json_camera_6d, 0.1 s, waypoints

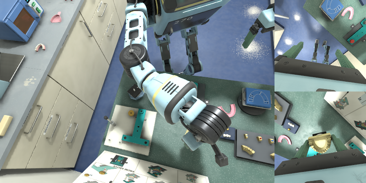R 207 164 585, 16 41 90, -79 59 -13, 73. L 441 -183 582, 15 40 90, -96 28 4, 110. Base. Camera 733, -15 -40 -90
{"right": {"position": [0.207, 0.164, 0.585], "rotation": [0.585, 0.693, -0.421, -0.795, 0.593, -0.128], "gripper": 0.073}, "left": {"position": [0.441, -0.183, 0.582], "rotation": [0.237, 0.872, -0.429, -0.959, 0.280, 0.037], "gripper": 0.110}, "base": [0.000, 0.000, 0.000]}

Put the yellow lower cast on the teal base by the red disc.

{"right": {"position": [0.204, 0.140, 0.565], "rotation": [0.575, 0.702, -0.421, -0.803, 0.583, -0.124], "gripper": 0.065}, "left": {"position": [0.439, -0.183, 0.582], "rotation": [0.237, 0.871, -0.429, -0.959, 0.280, 0.037], "gripper": 0.110}, "base": [-0.001, 0.000, 0.000]}
